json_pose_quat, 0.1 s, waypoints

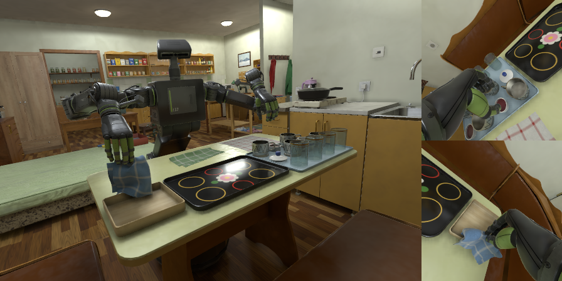R 565 -391 135, 0 -1 -100, 100 8 0, 0, tips 15 40 125, 23 52 126, 5 52 126, -12 47 122, -28 48 109. L 472 247 170, -1 0 -100, -100 8 1, 43, tips 14 -18 124, 21 -76 125, 4 -76 125, -12 -77 121, -28 -79 109. Base. Camera 1251 -476 328, -85 47 -23, 50 87 -7
{"right": {"position": [0.565, -0.391, 0.135], "rotation": [0.001, 0.678, 0.735, -0.003], "gripper": 0.000, "thumb": [0.015, 0.040, 0.125], "index": [0.023, 0.052, 0.126], "middle": [0.005, 0.052, 0.126], "ring": [-0.012, 0.047, 0.122], "little": [-0.028, 0.048, 0.109]}, "left": {"position": [0.472, 0.247, 0.170], "rotation": [0.002, 0.679, -0.734, -0.002], "gripper": 0.043, "thumb": [0.014, -0.018, 0.124], "index": [0.021, -0.076, 0.125], "middle": [0.004, -0.076, 0.125], "ring": [-0.012, -0.077, 0.121], "little": [-0.028, -0.079, 0.109]}, "base": [0.000, 0.000, 0.000]}

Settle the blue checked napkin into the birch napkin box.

{"right": {"position": [0.594, -0.388, 0.124], "rotation": [0.020, 0.679, 0.733, 0.013], "thumb": [0.017, 0.061, 0.117], "index": [0.020, 0.040, 0.121], "middle": [0.005, 0.046, 0.124]}, "left": {"position": [0.471, 0.247, 0.171], "rotation": [0.000, 0.679, -0.734, 0.004], "thumb": [0.015, -0.018, 0.124], "ring": [-0.012, -0.076, 0.121]}}
